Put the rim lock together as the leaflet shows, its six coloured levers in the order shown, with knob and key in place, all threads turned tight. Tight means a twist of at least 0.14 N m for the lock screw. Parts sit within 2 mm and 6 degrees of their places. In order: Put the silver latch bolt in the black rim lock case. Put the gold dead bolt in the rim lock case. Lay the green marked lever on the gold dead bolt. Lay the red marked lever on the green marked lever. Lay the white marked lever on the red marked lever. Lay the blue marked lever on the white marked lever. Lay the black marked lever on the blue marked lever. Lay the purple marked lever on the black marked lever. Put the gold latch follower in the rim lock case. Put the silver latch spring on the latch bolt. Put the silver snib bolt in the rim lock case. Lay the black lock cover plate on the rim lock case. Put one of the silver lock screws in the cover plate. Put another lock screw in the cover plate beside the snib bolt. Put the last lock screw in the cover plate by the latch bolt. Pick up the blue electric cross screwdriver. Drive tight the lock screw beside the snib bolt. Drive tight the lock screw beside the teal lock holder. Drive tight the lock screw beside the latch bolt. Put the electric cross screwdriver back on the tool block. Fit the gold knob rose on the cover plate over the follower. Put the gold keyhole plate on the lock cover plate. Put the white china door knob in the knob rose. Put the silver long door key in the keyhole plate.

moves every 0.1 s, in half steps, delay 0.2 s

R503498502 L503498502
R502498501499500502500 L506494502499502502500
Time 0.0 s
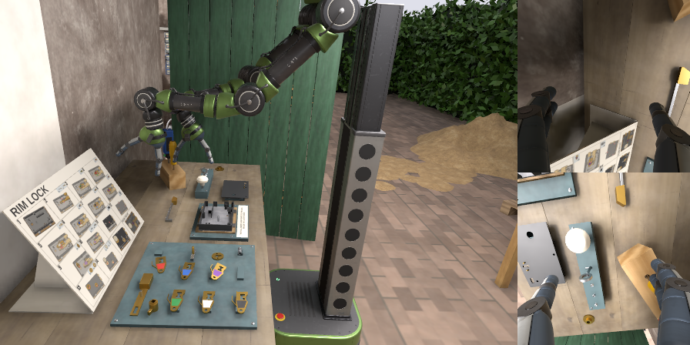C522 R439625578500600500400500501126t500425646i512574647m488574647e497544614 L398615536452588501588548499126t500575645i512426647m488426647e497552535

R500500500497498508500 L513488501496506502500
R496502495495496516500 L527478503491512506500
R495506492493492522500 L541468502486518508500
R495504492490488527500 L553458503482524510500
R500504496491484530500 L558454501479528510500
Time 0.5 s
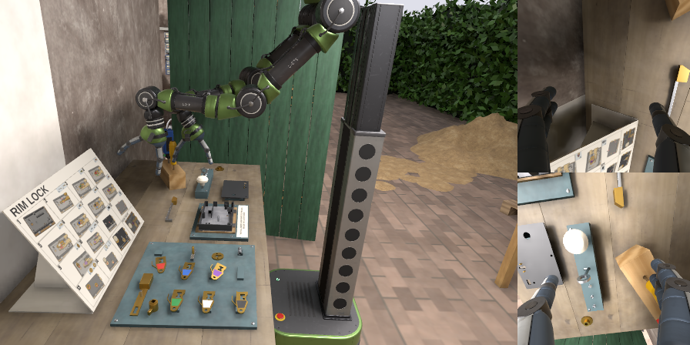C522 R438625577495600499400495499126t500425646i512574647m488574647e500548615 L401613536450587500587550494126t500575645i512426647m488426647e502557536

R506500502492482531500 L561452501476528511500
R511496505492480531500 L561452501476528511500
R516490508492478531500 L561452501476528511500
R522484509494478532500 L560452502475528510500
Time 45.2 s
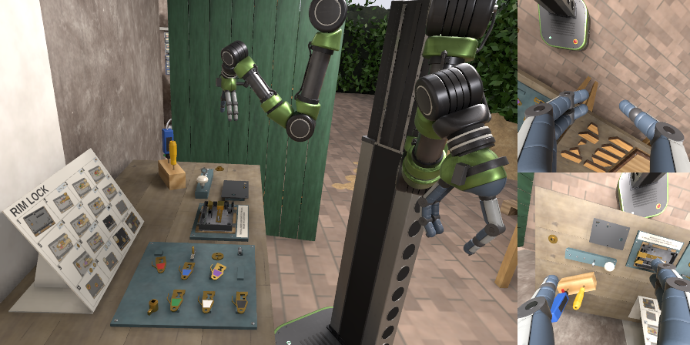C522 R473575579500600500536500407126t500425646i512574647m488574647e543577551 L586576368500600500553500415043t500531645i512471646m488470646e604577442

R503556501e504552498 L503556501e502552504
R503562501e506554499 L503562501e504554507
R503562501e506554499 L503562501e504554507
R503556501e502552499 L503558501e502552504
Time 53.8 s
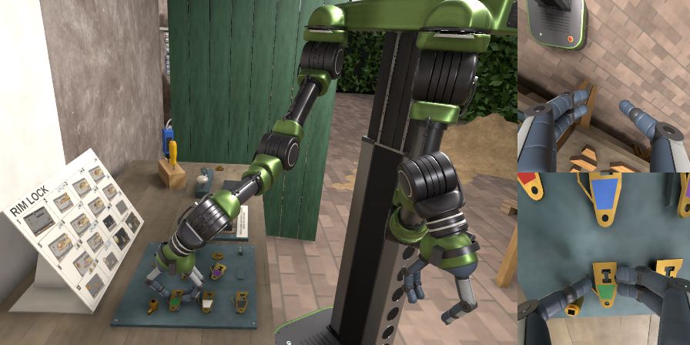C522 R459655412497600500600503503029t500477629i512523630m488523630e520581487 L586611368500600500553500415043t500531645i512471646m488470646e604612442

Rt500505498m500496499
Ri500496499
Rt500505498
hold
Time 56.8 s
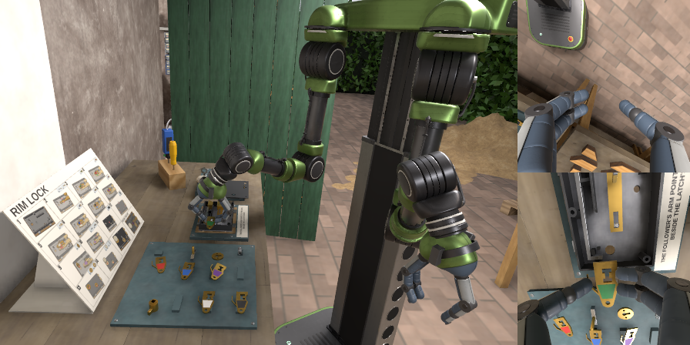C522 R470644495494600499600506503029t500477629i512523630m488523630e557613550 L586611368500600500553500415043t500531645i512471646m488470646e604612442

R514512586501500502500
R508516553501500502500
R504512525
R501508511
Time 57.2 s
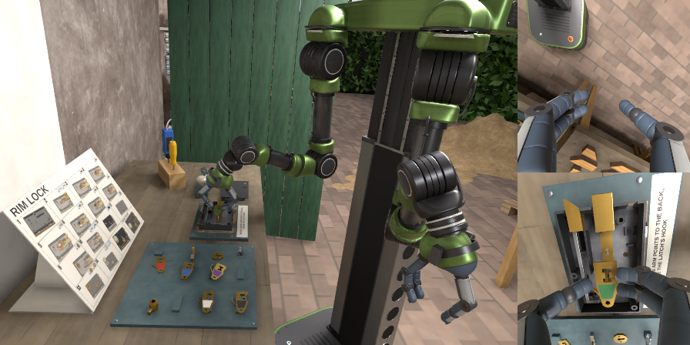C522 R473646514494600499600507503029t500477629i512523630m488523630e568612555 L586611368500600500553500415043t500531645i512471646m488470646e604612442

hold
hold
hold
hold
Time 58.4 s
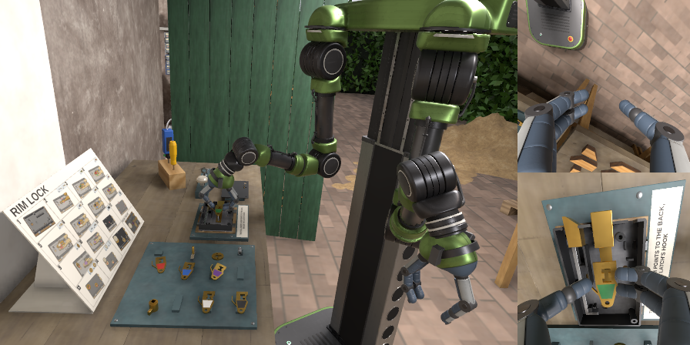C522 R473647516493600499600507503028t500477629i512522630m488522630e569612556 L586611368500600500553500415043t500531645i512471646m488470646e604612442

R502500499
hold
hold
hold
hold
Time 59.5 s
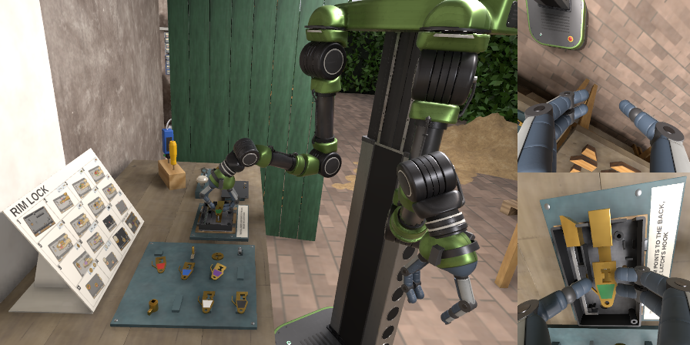C522 R473648515491600499600509502028t500476630i512522630m488522630e570611557 L586611368500600500553500415043t500531645i512471646m488470646e604612442

R503506501
R503504501
R503504501
Rt500506498i500497499m500497499
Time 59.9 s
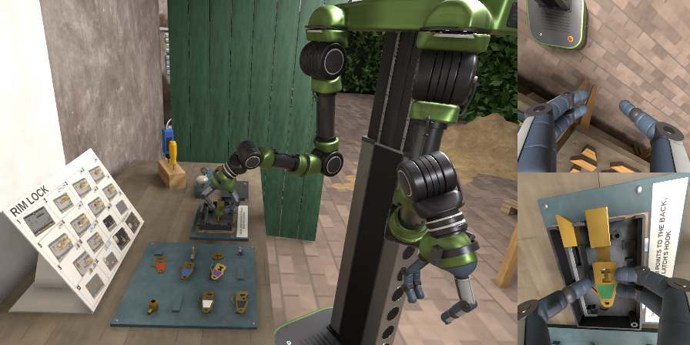C522 R474649515488599499599512501028t500476630i512522630m488522630e571611558 L586611368500600500553500415043t500531645i512471646m488470646e604612442

R501502502
hold
hold
Rt500503499i500499500m500499500
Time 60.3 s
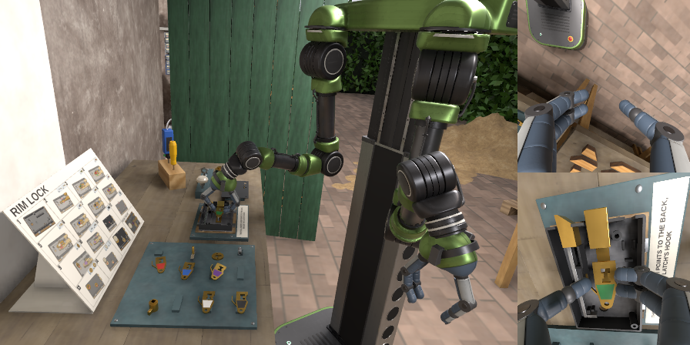C522 R474649515489599499599511501028t500476630i512522630m488522630e571611558 L586611368500600500553500415043t500531645i512471646m488470646e604612442

Rt500499500i500499500m500499500
Rt500498500i500502500m500501500
Rt500497500i500503500m500503500
Rt500496500i500504500
Rm500503500
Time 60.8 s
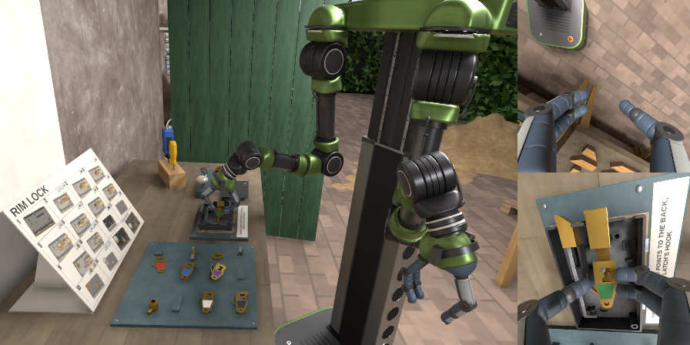C522 R474649515489599499599511501030t500475630i512522630m488522630e571611558 L586611368500600500553500415043t500531645i512471646m488470646e604612442

Ri500503500
hold
Ri500502500
hold
hold
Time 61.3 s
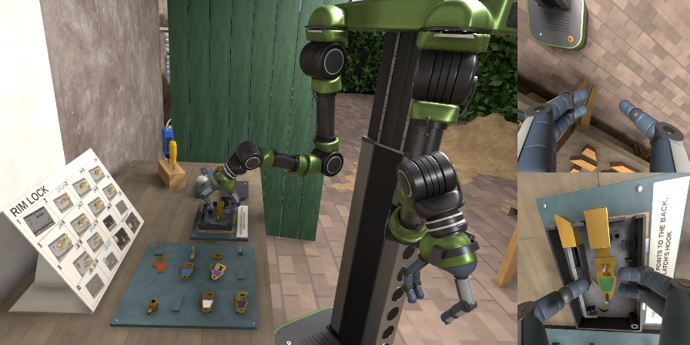C522 R474649515489599499599511501037t500472630i512527630m488526630e571611558 L586611368500600500553500415043t500531645i512471646m488470646e604612442

R501490502i500499500
R501480497t500498500i500501500m500502500
R492472481500498500500i500502500m500503500
R482470462500496500500m500503501
R464478433502492499500
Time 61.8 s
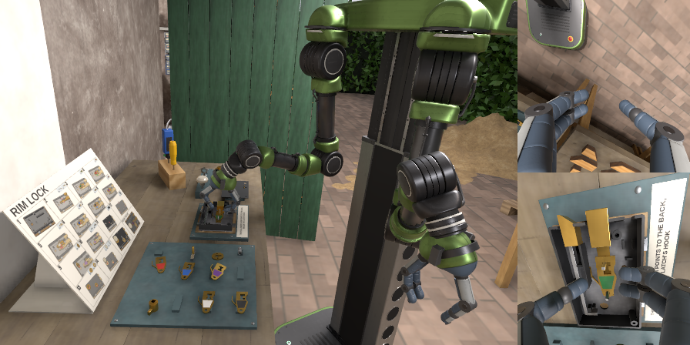C522 R473647514489599499599511501039t500471630i512527630m488527630e570611557 L586611368500600500553500415043t500531645i512471646m488470646e604612442

R451488408501488497500
R441498389502486495500
R436504380500484496500i500500501
R436506375500484496500
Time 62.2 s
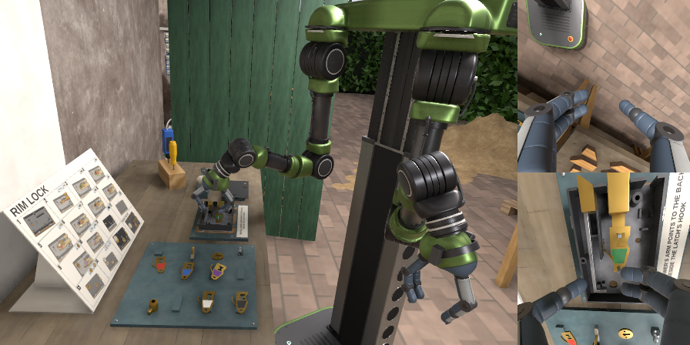C522 R466644500490599499599510507042t500470630i512529630m488529631e557613550 L586611368500600500553500415043t500531645i512471646m488470646e604612442

R436506375500484496500
R436504375500484496500
R436506375500484496500
R436506375500484496500
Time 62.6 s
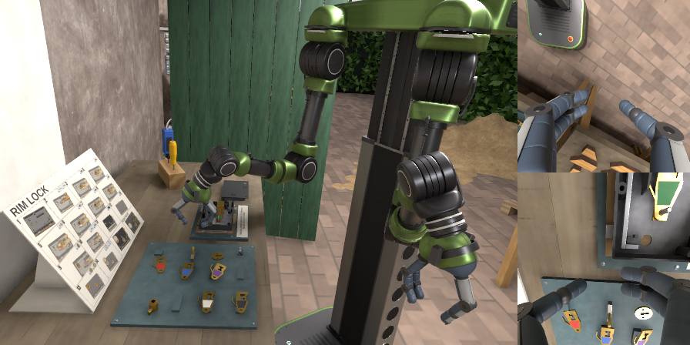C522 R454646478493600500598507517042t500470630i512529631m488529631e540611536 L586611368500600500553500415043t500531645i512471646m488470646e604612442

R435506378500486496500
R441510389498486496500
R449512405498488496500
R467516434
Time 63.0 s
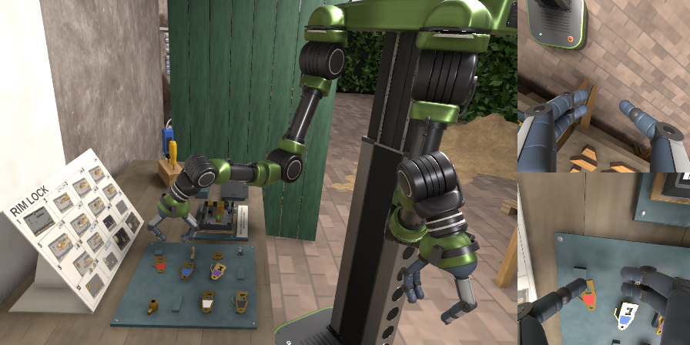C522 R443648457497600500597503525042t500470630i512529631m488529631e525604520 L586611368500600500553500415043t500531645i512471646m488470646e604612442

R481514460497494499500
R492510484498498501500
hold
hold
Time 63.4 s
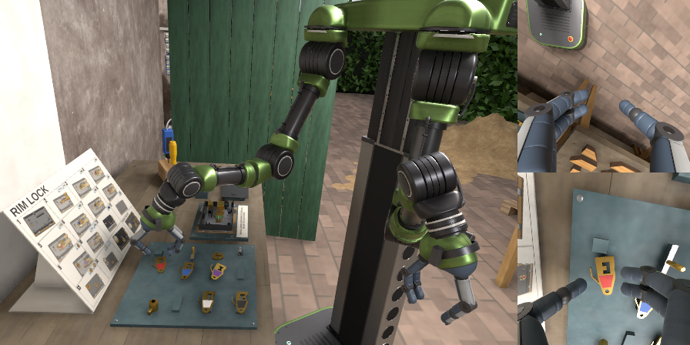C522 R439650448498600499596502529042t500470630i512529631m488529631e519599514 L586611368500600500553500415043t500531645i512471646m488470646e604612442

hold
hold
R501498502
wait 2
R501502502
R503506501500498500500
R504516503
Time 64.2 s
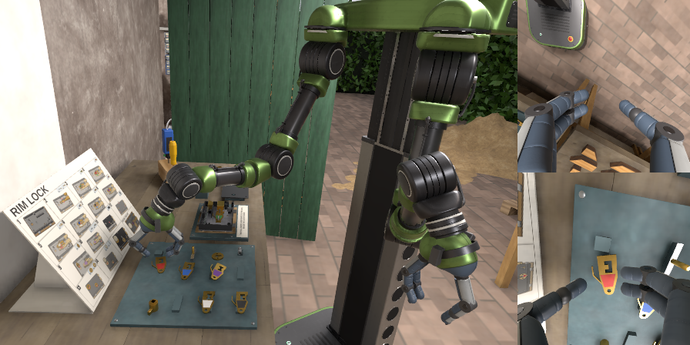C522 R438650447497600499596503529042t500470630i512529631m488529631e519599513 L586611368500600500553500415043t500531645i512471646m488470646e604612442

R505524502
R504528503
R504528503
R501520502
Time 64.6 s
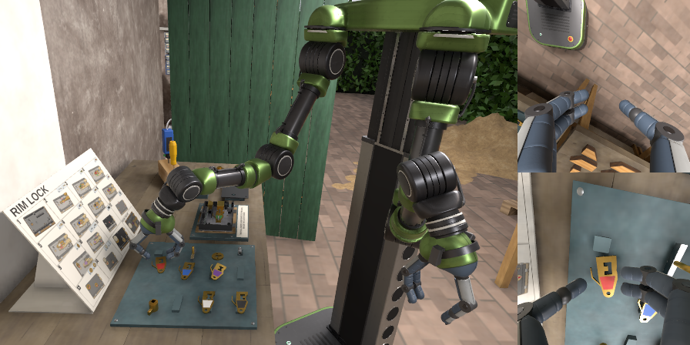C522 R439653447497600499595503530042t500470630i512529631m488529631e519599514 L586611368500600500553500415043t500531645i512471646m488470646e604612442

R501514502
hold
hold
hold
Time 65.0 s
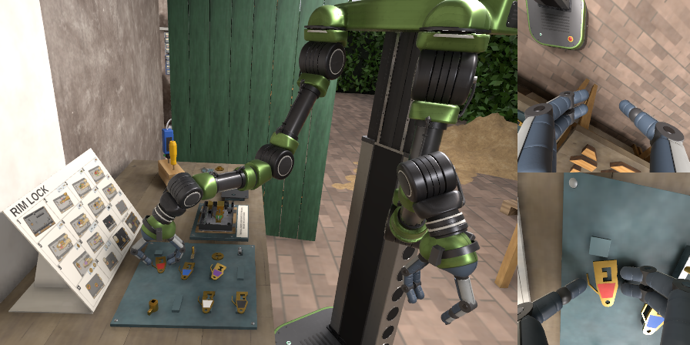C522 R439657447497600499595503530041t500470630i512529631m488529631e519599514 L586611368500600500553500415043t500531645i512471646m488470646e604612442

Rt500505500i500496500m500496500
Ri500495500m500495500
Rt500505500i500495500m500495500
Rt500505500i500495500m500495500
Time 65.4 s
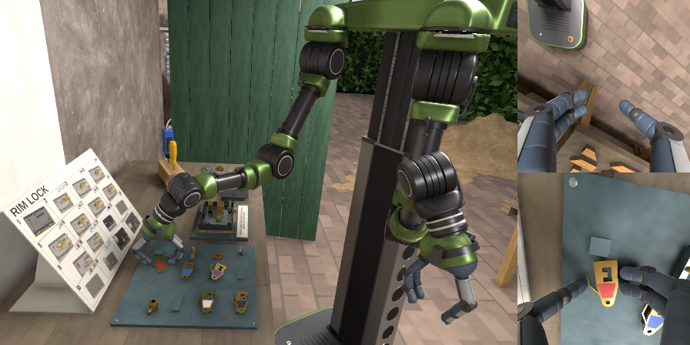C522 R439657447497600499595503530036t500473630i512526631m488526631e519599513 L586611368500600500553500415043t500531645i512471646m488470646e604612442

Rt500505500i500495500m500495500
Rt500505500i500495500m500499500
Rt500505500i500501500m500501500
Rt500502499i500499499m500499499
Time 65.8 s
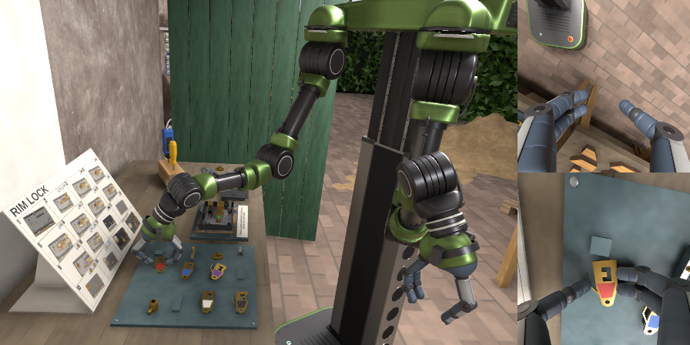C522 R439657447497600499595503530028t500477630i512522631m488522631e519599514 L586611368500600500553500415043t500531645i512471646m488470646e604612442

Rt500504498i500497499m500497499
Ri500495499m500495499
Rt500504498i500495499m500495499
Rt500505497i500495498
Rt500506497m500495498
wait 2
R502498504
R502494504
R502488504
R501478502
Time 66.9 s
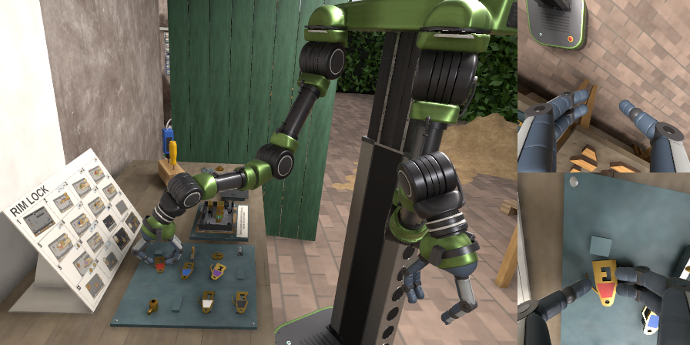C522 R439657447497600499595503530028t500477629i512522631m488522631e519599514 L586611368500600500553500415043t500531645i512471646m488470646e604612442

R501472502
R502470504
R501470502
R501470502
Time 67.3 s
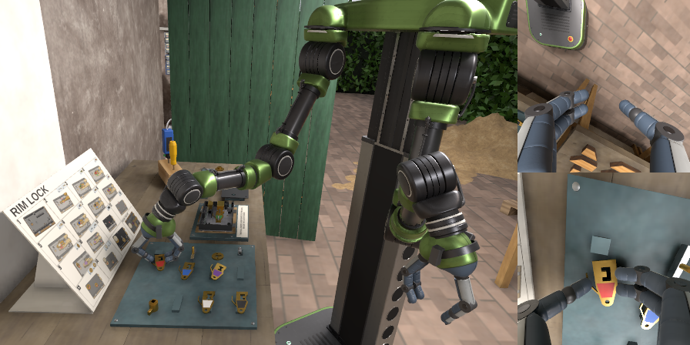C522 R439654447497600499595503530028t500477629i512522630m488522631e519599514 L586611368500600500553500415043t500531645i512471646m488470646e604612442

R501470502
R502470504
R505472509
R508474519
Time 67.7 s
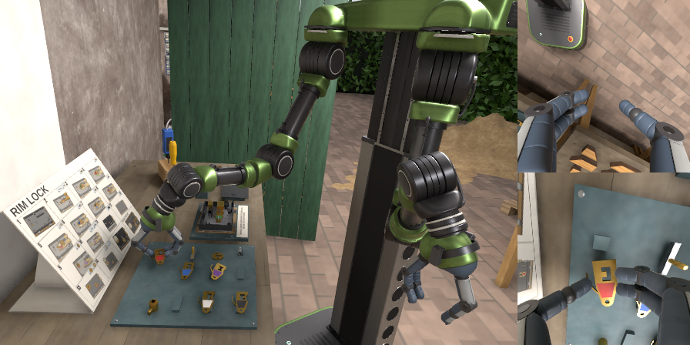C522 R439649447497600499595503530028t500477629i512522630m488522631e519599514 L586611368500600500553500415043t500531645i512471646m488470646e604612442

R520480542500504500500
R534486568500508500500
R548492595500512500500
R556496610500512500500
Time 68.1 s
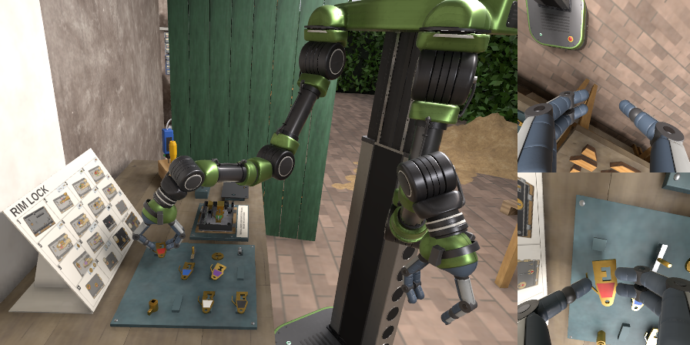C522 R441645451497600499596503529028t500477629i512522630m488522631e522602518 L586611368500600500553500415043t500531645i512471646m488470646e604612442

R560498618500514500500
R561500619502514499500
R561500619502514499500
R562500621502514499500
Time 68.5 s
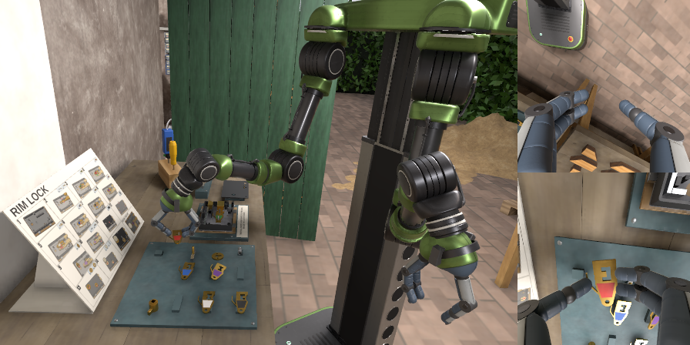C522 R450644470497600499598503522028t500477629i512522630m488522631e534609531 L586611368500600500553500415043t500531645i512471646m488470646e604612442

R562500621499514498500
R562498621500514500500
R561498619502514499500
R560500618502514499500
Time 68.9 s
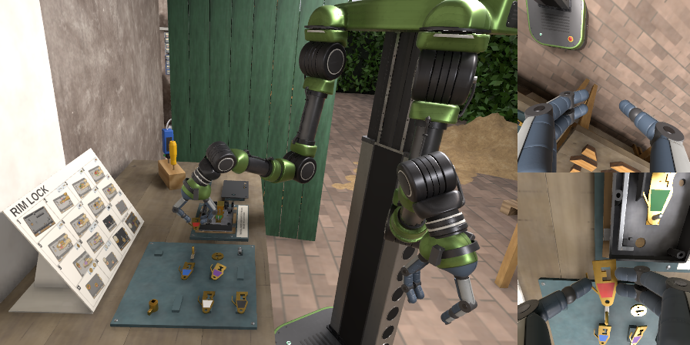C522 R461644490497600499599503513028t500477629i512522630m488522631e549613544 L586611368500600500553500415043t500531645i512471646m488470646e604612442

R554506605502514499500
R543512586500512500500
R530514557
R517514532
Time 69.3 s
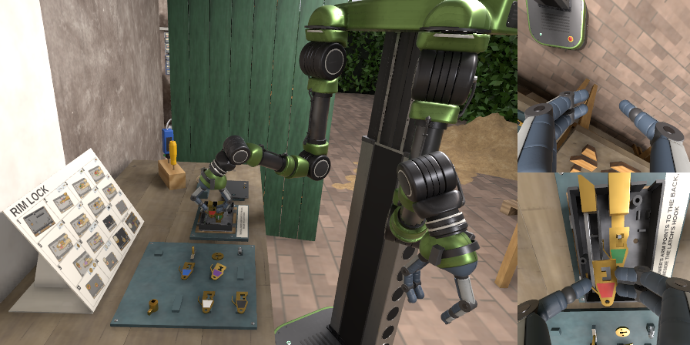C522 R470645509497600499600503505028t500477629i512522630m488522631e563613553 L586611368500600500553500415043t500531645i512471646m488470646e604612442

R508510514
R503506505502500499500
hold
hold
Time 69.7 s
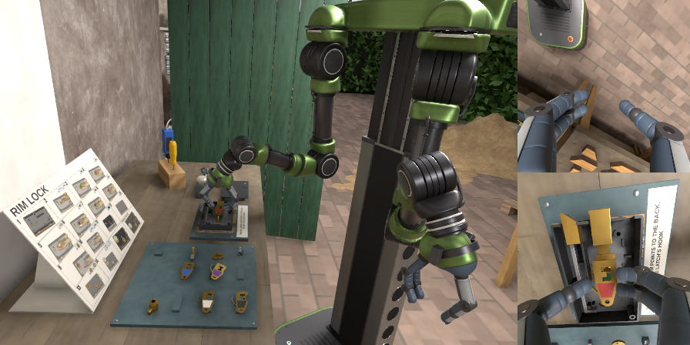C522 R473647515497600499600503503028t500477629i512522630m488522631e567612554 L586611368500600500553500415043t500531645i512471646m488470646e604612442

hold
hold
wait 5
R501500502499502503500
R503500501499504507500
